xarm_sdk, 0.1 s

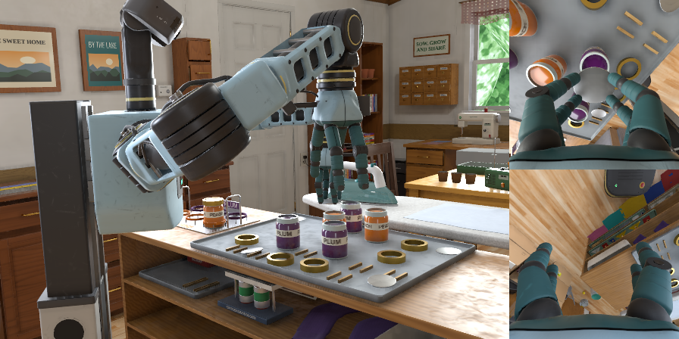R 368 -331 315, 0 0 -100, 0 100 0, 112, tips 19 -66 131, 19 66 131, -19 66 131, -19 -66 131. L 517 192 171, 0 -1 -100, -48 -88 1, 36, tips 19 26 131, 19 -26 131, -19 -27 131, -19 27 131. Base. Camera 112 -1116 445, 15 98 -14, 99 -16 -4
right.set_servo_cartesian([367.9, -331.1, 315.2, 179.9, 0.0, -180.0])
right.set_gripper_position(850)
right.move_thumb(18.6, -65.9, 131.1)
right.move_index(18.6, 65.7, 131.2)
right.move_middle(-18.6, 65.7, 131.2)
right.move_ring(-18.6, -65.7, 131.2)
left.set_servo_cartesian([516.6, 191.7, 170.8, 179.7, -0.3, -28.7])
left.set_gripper_position(277)
left.move_thumb(18.9, 26.2, 130.8)
left.move_index(18.6, -26.4, 130.5)
left.move_middle(-18.6, -26.6, 130.8)
left.move_ring(-18.6, 26.7, 130.7)
base.move(0.0, 0.0, 0.0)

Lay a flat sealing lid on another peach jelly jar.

right.set_servo_cartesian([368.0, -331.0, 315.0, 180.0, -0.1, -180.0])
right.move_thumb(18.6, -65.8, 131.2)
left.set_servo_cartesian([531.2, 268.1, 171.2, 180.2, 0.2, 3.1])
left.set_gripper_position(165)
left.move_thumb(18.6, 18.6, 129.4)
left.move_index(18.6, -14.4, 127.4)
left.move_middle(-18.6, -14.6, 128.2)
left.move_ring(-18.6, 13.8, 127.4)
base.move(-0.1, 0.0, 0.0)
